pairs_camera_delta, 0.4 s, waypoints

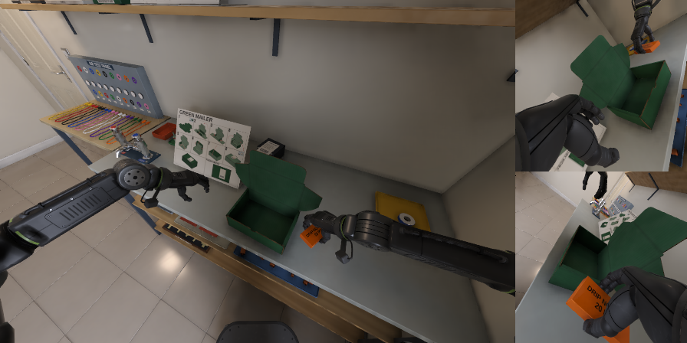R 184 200 558, -3 67 74, -61 -60 52, 45, tips 13 9 105, 20 67 105, 6 67 105, -9 35 47, -18 35 43. L -201 76 577, 14 63 76, -83 50 -26, 48, tips 13 -9 104, 18 -70 105, 3 -70 105, -11 -71 102, -23 -72 92. Base. Head 0 45. Camera 654, 0 -71 -71

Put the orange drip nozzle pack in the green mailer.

R: position x=-114 y=-38 z=+50 rotation rx=-0.2 ry=-13.4 rz=-13.4 grip=-15 thumb thumb_x=+1 thumb_y=+13 thumb_z=-1 index index_x=+0 index_y=-6 index_z=+0 middle middle_x=+0 middle_y=-6 middle_z=-1 ring ring_x=+0 ring_y=+0 ring_z=+0 little little_x=+1 little_y=-1 little_z=+1 | L: position x=-1 y=+0 z=+1 rotation rx=+0.0 ry=+0.0 rz=+0.0 grip=+1 thumb thumb_x=+0 thumb_y=+1 thumb_z=+0 index index_x=+0 index_y=+0 index_z=+0 middle middle_x=+0 middle_y=+0 middle_z=+0 ring ring_x=+0 ring_y=+0 ring_z=+0 little little_x=+0 little_y=+0 little_z=+0
